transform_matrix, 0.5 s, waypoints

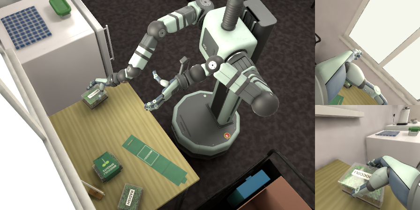R 733 -83 85, 71 33 -63, 42 -91 0, 81, tips 12 -10 103, 18 83 106, 3 83 105, -11 84 102. L 533 240 465, 83 -55 -7, -53 -83 13, 81, tips 12 31 88, 18 -110 90, 3 -110 91, -11 -111 88. Base. Camera 702 789 1297, -18 -48 -86, -93 35 0
right matrix: 0.567 0.422 0.707 0.733 0.264 -0.907 0.329 -0.083 0.780 0.000 -0.626 0.085; gripper: 0.081; thumb: 0.012 -0.010 0.103; index: 0.018 0.083 0.106; middle: 0.003 0.083 0.105; ring: -0.011 0.084 0.102
left matrix: 0.133 -0.535 0.834 0.533 0.074 -0.834 -0.546 0.240 0.988 0.134 -0.071 0.465; gripper: 0.081; thumb: 0.012 0.031 0.088; index: 0.018 -0.110 0.090; middle: 0.003 -0.110 0.091; ring: -0.011 -0.111 0.088
base: 0.000 0.000 0.000

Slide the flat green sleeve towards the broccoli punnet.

right matrix: 0.570 0.421 0.705 0.735 0.261 -0.907 0.330 -0.085 0.779 -0.004 -0.627 0.083; gripper: 0.066; thumb: 0.013 0.003 0.106; index: 0.018 0.077 0.108; middle: 0.003 0.077 0.106
left matrix: 0.137 -0.535 0.834 0.536 0.071 -0.834 -0.547 0.237 0.988 0.133 -0.076 0.464; thumb: 0.012 0.031 0.089; middle: 0.003 -0.111 0.090
base: 0.001 0.000 -0.001
